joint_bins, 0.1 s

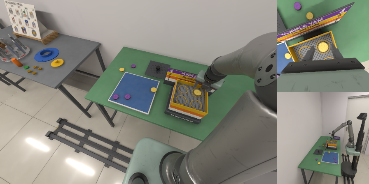R joints -29 9 -34 124 4 31 8, 484 -37 183, 29 -8 -96, -26 -97 0, 58. Torso joints 507. Base. Camera -1 175 687, 53 20 -83, 36 -93 0

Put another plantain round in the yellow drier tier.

128 127 128 127 127 130 129 134 128 128 128 128
